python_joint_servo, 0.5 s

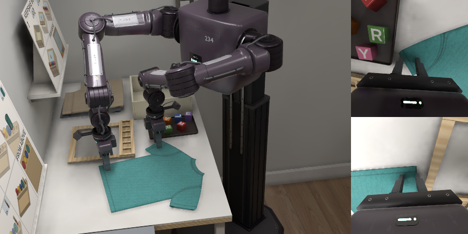R joints 98 30 -128 94 -55 5 0, 486 -175 17, 0 0 -100, -47 -89 0, 31. L joints 86 -19 -113 93 -68 -5 -7, 262 -139 17, 0 0 -100, 47 88 0, 31. Torso joints 734. Base. Camera 1280 1072 1096, -58 -63 -52, -71 70 -5
right.servo_j([1.718, 0.531, -2.242, 1.634, -0.964, 0.087, 0.001])
right.gripper.move(0.031)
left.servo_j([1.504, -0.325, -1.976, 1.616, -1.191, -0.085, -0.118])
left.gripper.move(0.031)
torso.move(0.734)
base.move(0.000, 0.000, 0.000)

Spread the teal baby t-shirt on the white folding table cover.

right.servo_j([1.709, 0.525, -2.244, 1.621, -0.959, 0.088, -0.005])
right.gripper.move(0.028)
left.servo_j([1.480, -0.316, -1.971, 1.607, -1.202, -0.103, -0.135])
left.gripper.move(0.028)
torso.move(0.733)
